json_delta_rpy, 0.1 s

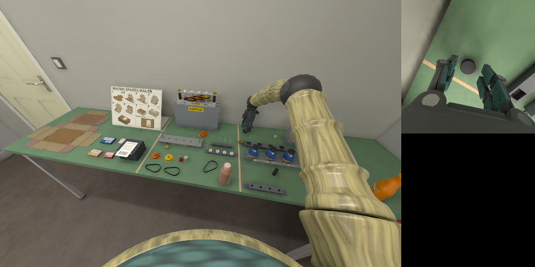R 969 -415 911, 0 0 -100, -100 -9 0, 54. Base. Camera 135 -5 1576, 76 -4 -65, -5 -100 0

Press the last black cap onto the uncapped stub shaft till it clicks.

{}
